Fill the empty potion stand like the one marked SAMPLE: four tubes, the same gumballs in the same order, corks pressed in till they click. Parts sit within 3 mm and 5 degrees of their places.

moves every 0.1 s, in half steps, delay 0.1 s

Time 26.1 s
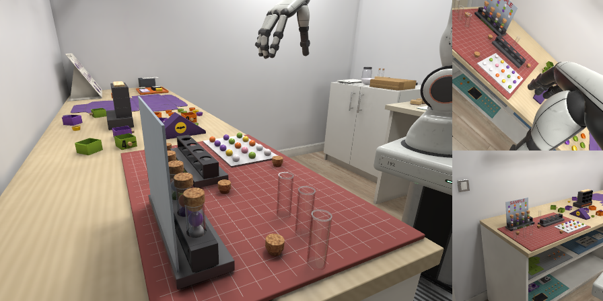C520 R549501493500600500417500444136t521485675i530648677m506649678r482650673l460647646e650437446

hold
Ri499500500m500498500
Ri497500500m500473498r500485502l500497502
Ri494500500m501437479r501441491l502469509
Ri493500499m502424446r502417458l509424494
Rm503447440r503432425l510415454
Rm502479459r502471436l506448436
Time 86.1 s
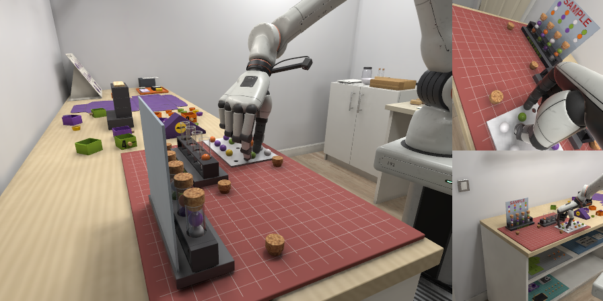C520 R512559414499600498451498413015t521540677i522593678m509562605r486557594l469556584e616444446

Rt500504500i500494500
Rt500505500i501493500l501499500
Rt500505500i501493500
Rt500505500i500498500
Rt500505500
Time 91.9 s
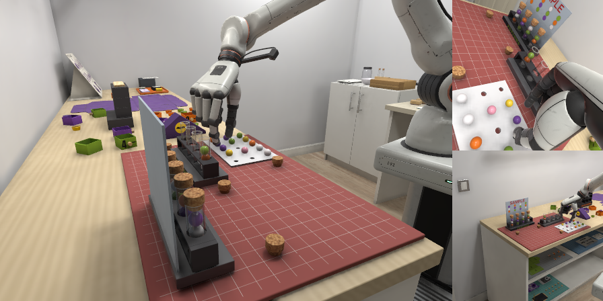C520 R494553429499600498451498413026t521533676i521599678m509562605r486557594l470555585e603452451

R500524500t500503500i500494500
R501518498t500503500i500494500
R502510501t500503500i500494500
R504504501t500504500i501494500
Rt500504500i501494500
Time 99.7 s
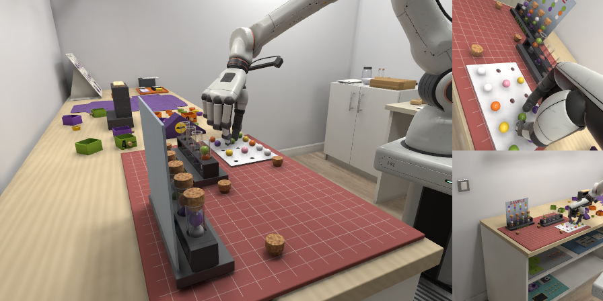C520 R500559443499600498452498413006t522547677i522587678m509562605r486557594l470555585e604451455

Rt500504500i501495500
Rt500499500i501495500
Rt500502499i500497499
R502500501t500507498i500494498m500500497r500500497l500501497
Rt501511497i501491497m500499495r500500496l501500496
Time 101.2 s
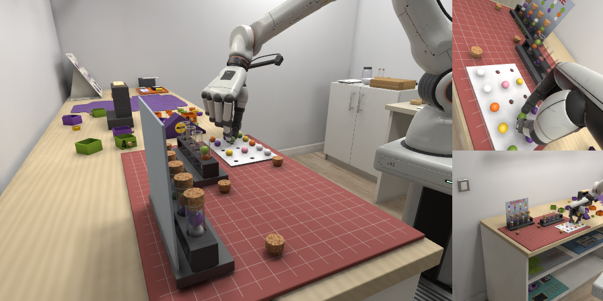C520 R500556443499600498451498413002t521550676i523583678m509562591r486559581l469559573e605451455

R481430454
R469440429
R462454410
R462460405
R461458407
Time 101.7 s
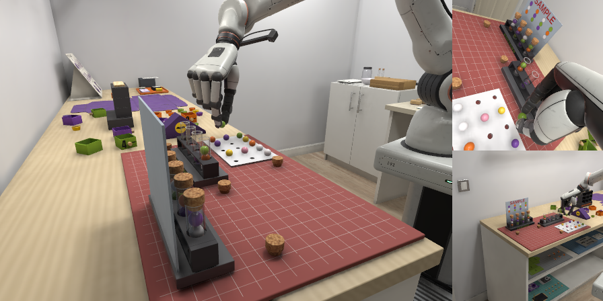C520 R492541426500600498452498413002t521550676i523583678m509563589r486560580l469559573e605450450

R460460409
R463464414
R468470424
R476486444
R485510463
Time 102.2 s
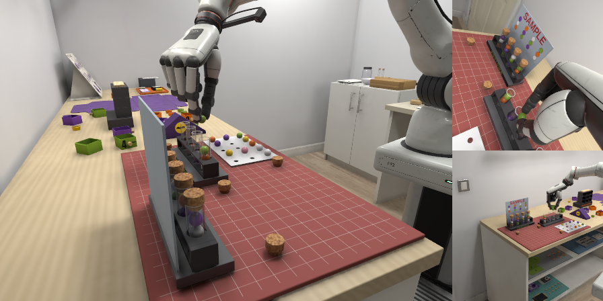C520 R482532403500600499452499412002t521550676i523583678m509563589r486560580l469559573e597456442

R492524480
R498522493
R502514501
hold
hold
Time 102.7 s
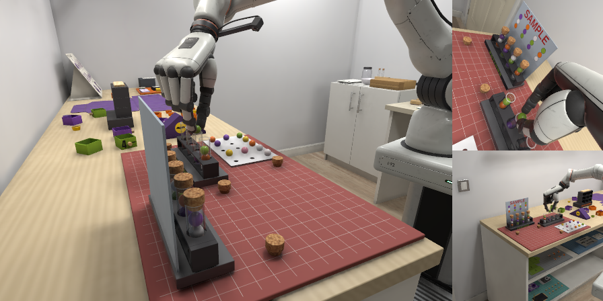C520 R480537399499600498452498413002t521550676i523583678m509563589r486560580l469559573e595458440

R502498501
hold
Rt501505499i501495499
R500500500t501500500i500499500
Rt500499500i500501500
Rt500498500i500502500
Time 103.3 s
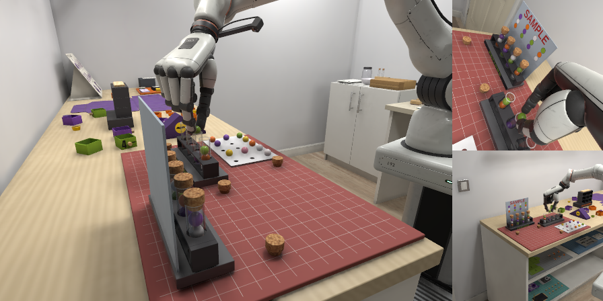C520 R480537399499600498452498413004t522548677i523583679m509563589r486560580l469559573e595458440

Rt500498500
Rt500498500i500503500
R504492501t500492500i499509500m500501504r500500504l500500503
R504480501t500487500i499513500m500499506r500498505l500498504
R513472504i499512500m500498511r500496506l501497508
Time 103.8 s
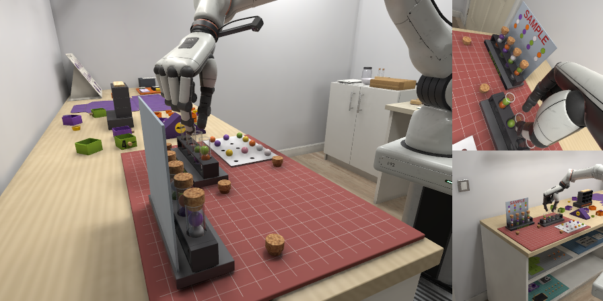C520 R480536399499600498452498413014t522542677i522590679m509564592r486560582l469559574e595458440

R530472512i499507499m500499509r500498507l501498507
R549488523m499501506r500499506
R568510531t500499500m500500503r500501505l500500503
R581526537m500500503r500500503l500500502
R586532539m500500503r500500503
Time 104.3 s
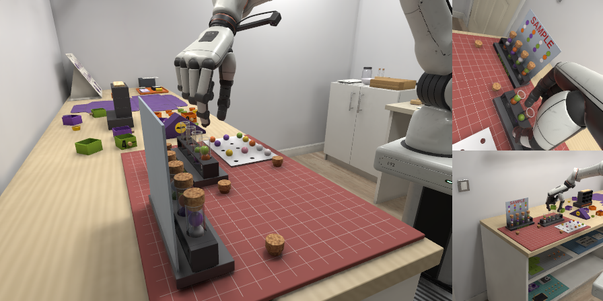C520 R492534404498600498451497413027t521533677i521600678m509562603r486557592l469556583e605450442

R591534543l501499501
R589532542501500498500
R584532538m500500501
R579534534
R561536526
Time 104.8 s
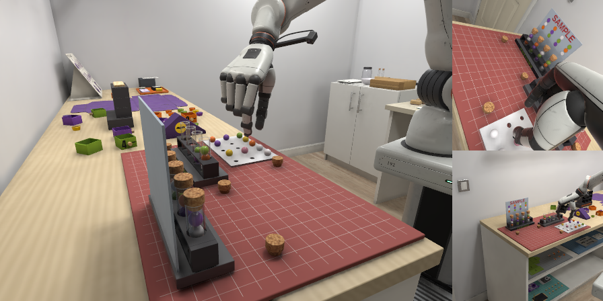C520 R515544415497600497451497413027t521533677i521601678m509562605r486557594l470555584e624441446

R537538516
R518534508
R507526504
R501514503
hold
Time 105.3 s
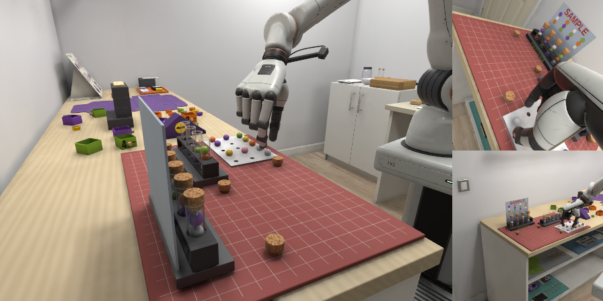C520 R523552418499600498451497413027t521533677i521601678m509562605r486557594l470555584e628440446

R502500501
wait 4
R501496498
hold
hold
hold
R500506500t500505500i500496500
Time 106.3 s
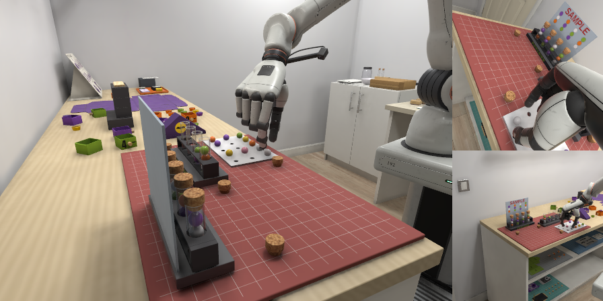C520 R523552418499600498451498413027t521533677i521601678m509562605r486557594l470555584e627440446

R499514502
R501522503t500505500i500496500
R502524501t500504500i500496500
R502518501t500504500i500496500
R500510500t500504500i500496500
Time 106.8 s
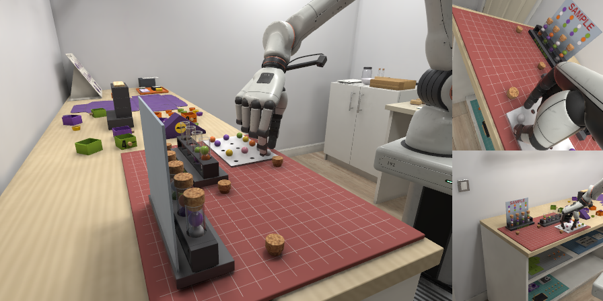C520 R523558418499600498451498413018t522540677i522595678m509562605r486557594l470555584e625441446

Rt500504500i500496500
Rt500504500i500496500
Rt500504500i500496500
Rt500504500i500496500
Rt499504500i500495500
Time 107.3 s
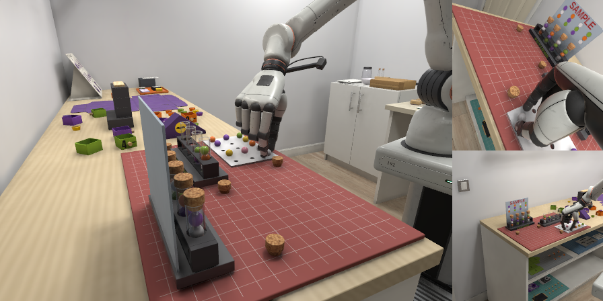C520 R523558418499600498451498413008t522546677i522590678m509562605r486557594l470555584e624441446

R502500501t499504500i500495500
Rt499499500i500495500
Rt500499500i501495500
Rt500503499i500499499
Rt501508498i501496498m500500498r500500498l500501499
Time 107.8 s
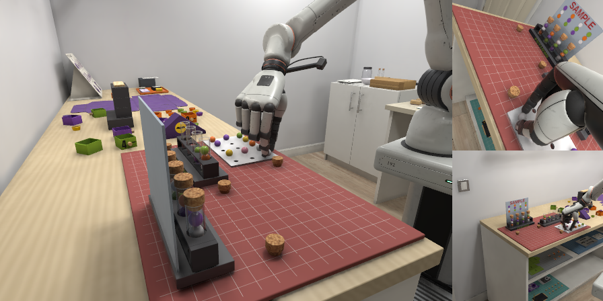C520 R523559418499600498451498413004t521547677i523583679m509562605r486557594l470555584e624441446

R502496501t501511497i501493497m500499495r500500496l501500496
R502486501t501511497i501491497r500500496l501501496
R498470499m500500495r500500496l501501496
R485448493m500500495r500500496l501501496
R471432484r500500496
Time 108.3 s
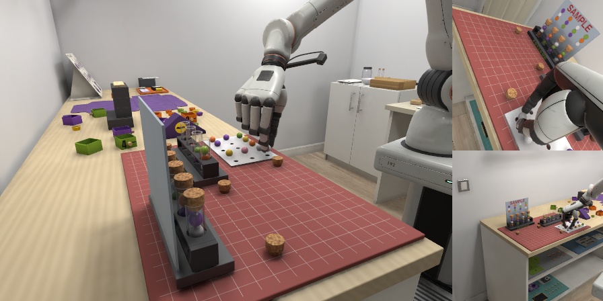C520 R522554418499600498451498413002t521550676i522583678m509562599r486557589l471556579e625441446

R445436474m500500496r499501496l500500497
R423448464m500500496r499501496l500500497
R413456459
R411460458m500500496r500501497l500501497
R411460458
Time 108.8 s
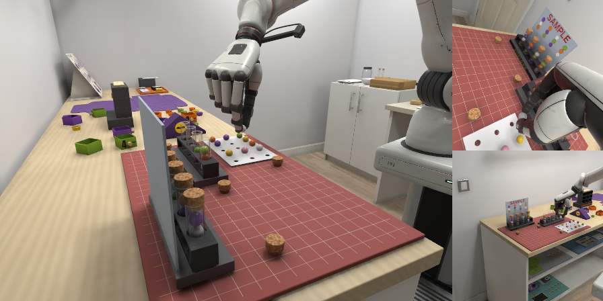C520 R503539409500600498451499413001t521550676i522583678m509562593r486557583l470557575e617444445

R414462459m500501497r500502498l500501498
R425468465
R438480469m500502498r499502499l500502499
R456500479
R474520489r499502499l500501500
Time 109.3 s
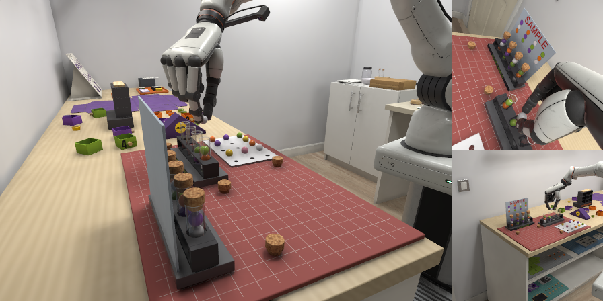C520 R482532400500600499452499413002t521550676i522583678m510564589r486560580l469559572e598455441

R489524494
R497516497
R502508501
hold
hold
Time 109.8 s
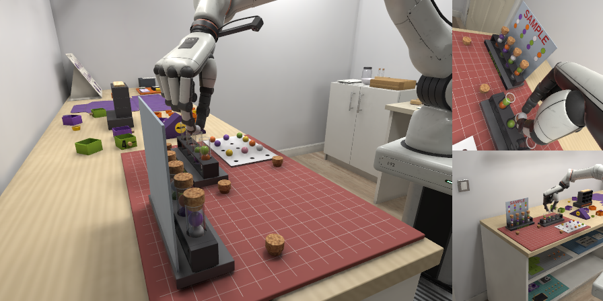C520 R480537399499600498451498413003t521550676i522583678m510564589r485561580l469560572e595458440

hold
R502500501t501507498i501494498
R504500501t500502499i500498499
R504500501t500499500i500501500
Rt500499500i500501500
Rt500498500i500502500
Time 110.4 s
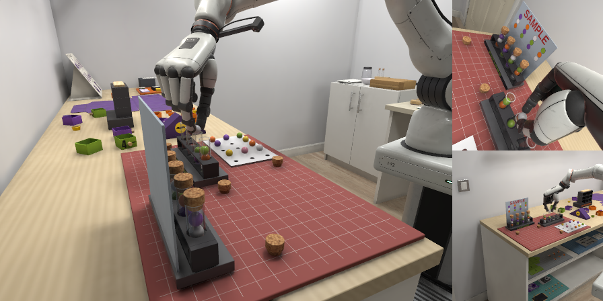C520 R480537399499600498451498413005t521549676i522585678m510564589r485561580l469560572e595457440

R502496501t500498500i499502500
R502484501t500494500i499506500m500499502r500499502l500499502
R503470503t500489500i499511500m499501505r500498506l500500504
R511460518t500487500i499512500m499499507r500499504l501498505
R519460540m499498511r500498509l502497508
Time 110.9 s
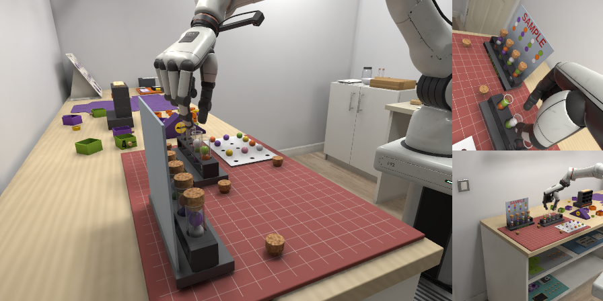C520 R480533399499600498451498413019t521540676i521594678m509564593r485559584l468559575e595457440

R531480567
R540508585m500501505r500499506l500500504
R544524597m500500503r500500503l500500502
R545528599m500500503l500500502
R547528600
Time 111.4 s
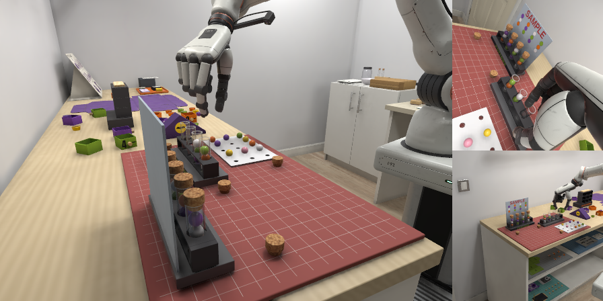C520 R489532420498600498451497413027t521533676i521601678m509562603r486558593l469556583e604451447

R547528600m500500502l501499501
R546528597r500499501
R544528597
R543534588
R536540577
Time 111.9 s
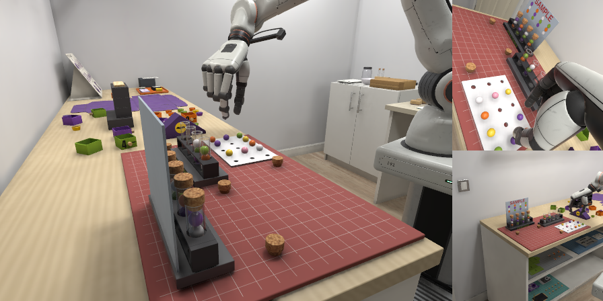C520 R501540447498600497451496413027t521533676i521601678m509561605r486557594l470555585e611447455

R527546553
R515548530
R507538511
R503524503
R502510501
